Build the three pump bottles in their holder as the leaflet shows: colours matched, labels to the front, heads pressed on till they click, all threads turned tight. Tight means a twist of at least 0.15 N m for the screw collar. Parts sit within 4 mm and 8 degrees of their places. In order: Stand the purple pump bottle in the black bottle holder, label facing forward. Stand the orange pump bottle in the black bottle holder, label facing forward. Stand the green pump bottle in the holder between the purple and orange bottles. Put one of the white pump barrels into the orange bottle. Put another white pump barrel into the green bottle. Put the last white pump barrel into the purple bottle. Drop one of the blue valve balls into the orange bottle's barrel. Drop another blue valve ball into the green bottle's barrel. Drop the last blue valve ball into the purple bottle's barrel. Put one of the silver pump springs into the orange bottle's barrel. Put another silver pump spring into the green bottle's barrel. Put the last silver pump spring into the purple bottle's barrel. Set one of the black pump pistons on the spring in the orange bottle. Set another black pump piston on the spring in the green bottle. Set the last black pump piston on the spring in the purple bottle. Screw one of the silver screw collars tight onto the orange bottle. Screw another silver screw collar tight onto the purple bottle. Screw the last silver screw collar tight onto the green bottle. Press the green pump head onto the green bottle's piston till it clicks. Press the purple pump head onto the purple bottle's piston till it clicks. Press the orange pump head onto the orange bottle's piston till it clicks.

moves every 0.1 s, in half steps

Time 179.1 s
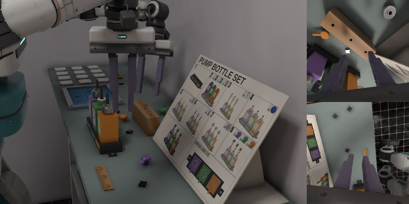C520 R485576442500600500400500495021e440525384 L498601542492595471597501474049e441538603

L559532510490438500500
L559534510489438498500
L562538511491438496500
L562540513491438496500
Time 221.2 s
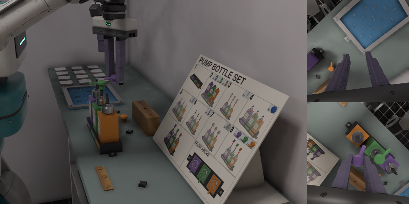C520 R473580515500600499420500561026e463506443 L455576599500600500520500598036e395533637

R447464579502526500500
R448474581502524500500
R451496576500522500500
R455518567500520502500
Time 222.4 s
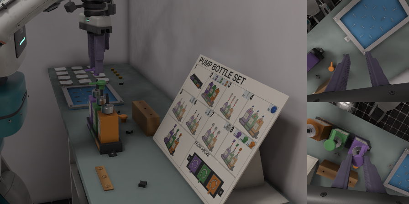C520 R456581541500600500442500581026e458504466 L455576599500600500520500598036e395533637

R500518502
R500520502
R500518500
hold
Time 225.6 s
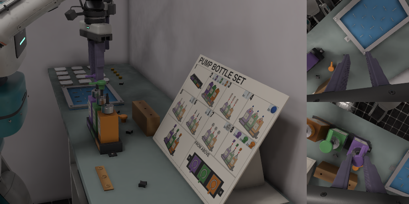C520 R456587541500600500442500581026e459506467 L455576599500600500520500598036e395533637

hold
hold
hold
hold
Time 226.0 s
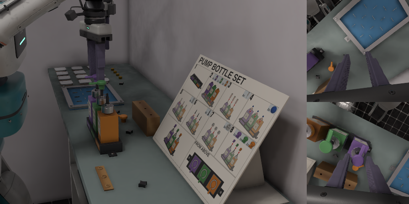C520 R456587541500600500442500581037e459506467 L455576599500600500520500598036e395533637

R500474492 L513502475500498500500
R502450479 L526508448500496500503
R505450448e495470446 L535524425500494500500
R507466419e499474416 L539542416500492500504
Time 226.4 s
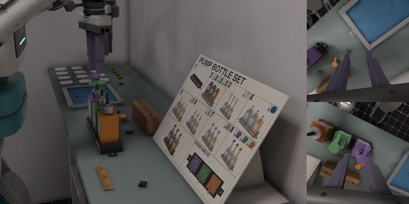C520 R457579535500600500442500581037e458502461 L460578589500600500517500598040e403532634

R510478402e502484403 L541554416500492500500
R509484398e501492400 L540560418500492500500
R509486398e495496401 L538564420498490498500
R509490398 L537568425498490498500
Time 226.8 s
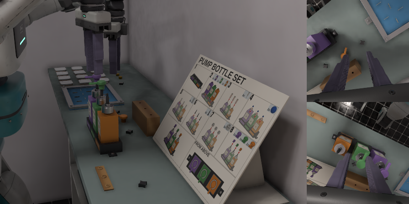C520 R458575516500600501442500581037e458499438 L467589573499600501512499599040e419533626

R509492398 L534574431500492498500
R511492397 L530582438500492498500
R509494398 L521588457500492498500
R509498400 L511590477500492498500e521534483
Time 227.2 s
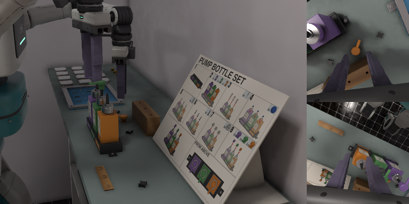C520 R461573491500600501442500581037e454503416 L475609558499600501504499600040e430539617

R509500400e462528410 L506574491
R509500398 L502552498498498498500
R508502402 L500528500
R508508410
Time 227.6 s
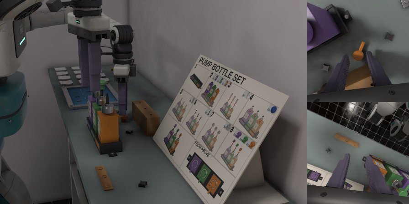C520 R463573469500600501442499581037e445512395 L475622556500600500501500600040e432544617

R506512431
R505514454
R504510479
R501504494
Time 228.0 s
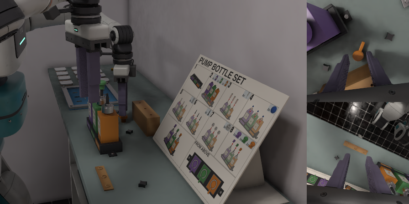C520 R464576458500600501442500581037e440519387 L475622556500600500502500600040e431544617

hold
R500500500
L500502500
L500514500
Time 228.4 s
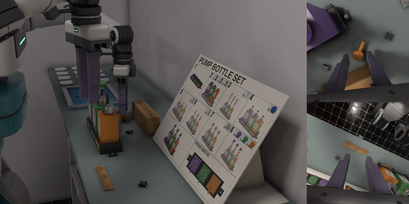C520 R464576458500600500442500581037e441519387 L476622556500600500502500600040e431544617

L502524500
L502526500
L500522500
L500512500
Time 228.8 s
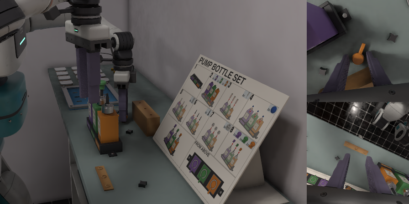C520 R464576458500600500442500581037e441519387 L476627556500600500502500600040e432547616

L500504500
hold
L500500500500500500475
hold
hold
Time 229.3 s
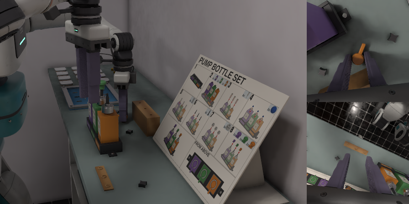C520 R464576458500600500442500581037e441519387 L476627556500600500502500600031e432547616

hold
hold
hold
L500468500500492500500
L499434496500484500500
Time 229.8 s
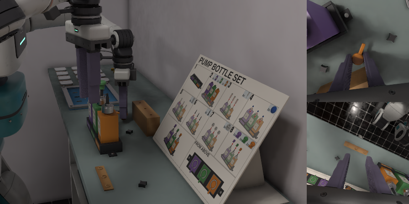C520 R464576458500600500442500581037e441519387 L476622556501600500497500600026e432546617

L498412490500478500500
L496402480500474502500
L495400468500470502500
L493404459500466502500e516442468
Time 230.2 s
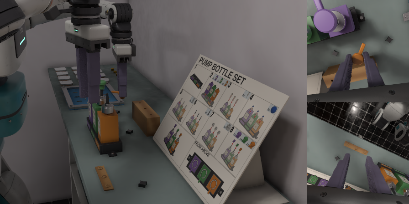C520 R464576458500600500442500581037e441519387 L475604552500600500480500598026e433537614

L490412445500466500500e520444459
L490420435500466500500
L488432423500466500500
L488442415500464500500
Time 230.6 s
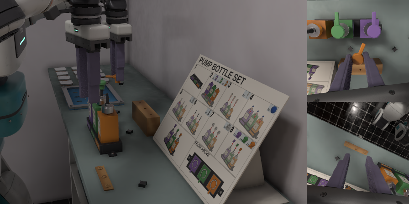C520 R464576458500600500442500581037e441518387 L473586538500600500455500589026e438525604

L486454407500466500500
L485464403498468500500
L485480403498470500500
L487494409500474500500
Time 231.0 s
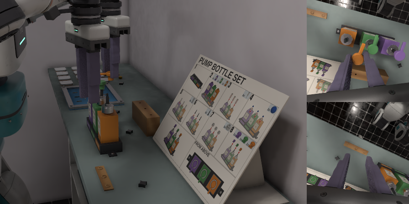C520 R464576458500600500442500581037e441518387 L469578514500600500432500573026e443518587

L489508429500480500500
L492516453498488500500
L495516478
L501512494
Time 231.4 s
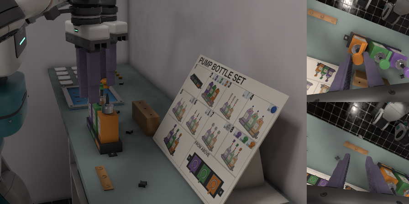C520 R464576458500600500442500581037e441519387 L468580506500600500427499568026e446518577

L500506500500500498500
hold
L500500500500500500500
hold
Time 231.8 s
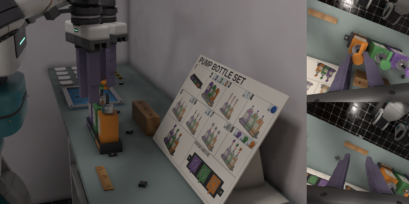C520 R464576458500600500442500581037e441519387 L468581505500600500427500568026e446518577

hold
L500508502
L500518502
L500520500
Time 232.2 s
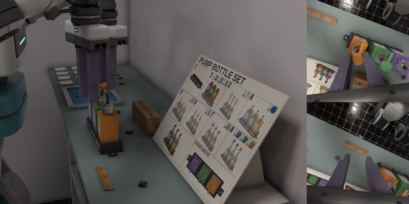C520 R464576458500600500442500581037e441519387 L468584506500600500427500568026e446519577

L502518500
L502510500
hold
hold
L500508500
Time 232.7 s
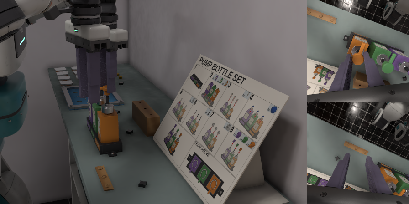C520 R464576458500600500442500581037e441519387 L468586505500600500427500568026e446520577

L500516500
L500518500
L498520500
L498526502
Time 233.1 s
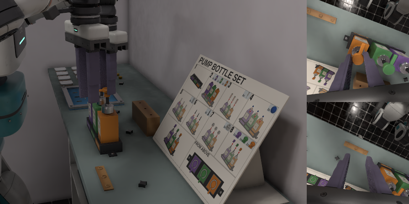C520 R464576458500600500442500581037e441518387 L468587505501600500426501568026e447521578

L500528500
L500530500
hold
hold
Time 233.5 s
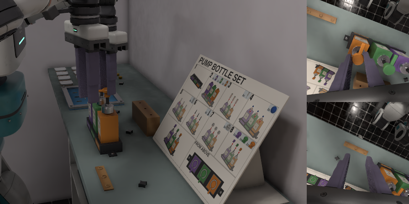C520 R463576458500600500442500581037e441519387 L468587505501600500426501568027e447521578

L498516502
L498502502
L498490502
L498480500
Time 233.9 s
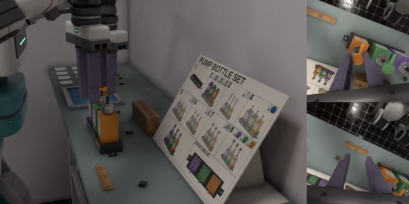C520 R464576458500600500442500581037e441519387 L468586506500600500427500568026e446520578

L498482500
hold
hold
hold
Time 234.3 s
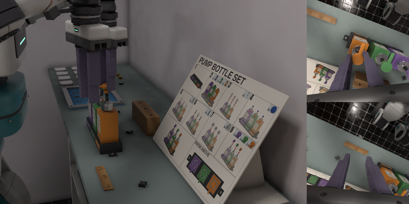C520 R464576458500600500442500581037e441519387 L468584506500600500427500568026e446519578

L502506500
L502512500
L500512500
L500510500500500500510
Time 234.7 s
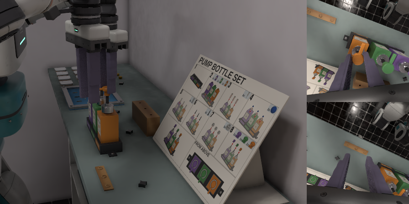C520 R464576458500600500442500581037e441519387 L468586506500600500427500568026e446520578

L500506500
hold
hold
hold
hold
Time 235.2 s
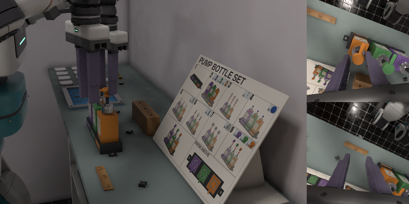C520 R464576458500600500442500581037e441519387 L468587506500600500427500568036e447521578

L498478500
L496456499500500500540
L485438499500498500540
L471432498500500500540
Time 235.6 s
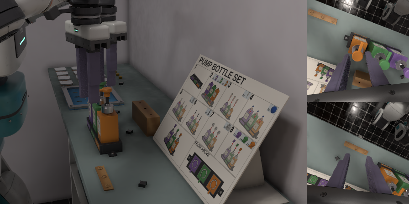C520 R464576458500600500442500581037e441519387 L467578505500600500426500567036e445517577

L459438499500500500540
L453452500500500500540
L461474500
L471494500
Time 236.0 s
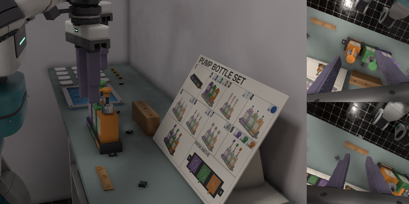C520 R464576458500600500442500581037e441519387 L459568505501600500426501568079e442510578

L485502499
hold
hold
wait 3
L500500498
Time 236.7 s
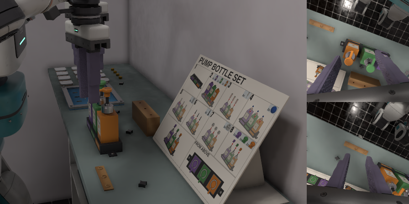C520 R464576458500600500442500581037e441519387 L456568505500600500426500568079e442510579

hold
hold
hold
hold
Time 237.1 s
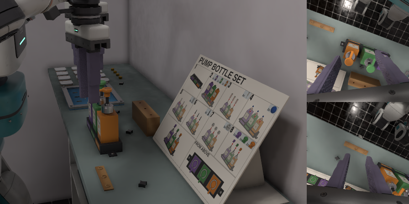C520 R464576458500600500442500581037e441519387 L456568505500600500426500568079e442510578

hold
hold
hold
hold
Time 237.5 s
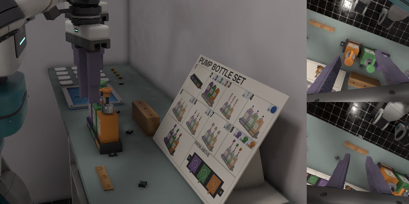C520 R464576458500600500442500581037e441519387 L456568505500600500426500568079e442510578

done
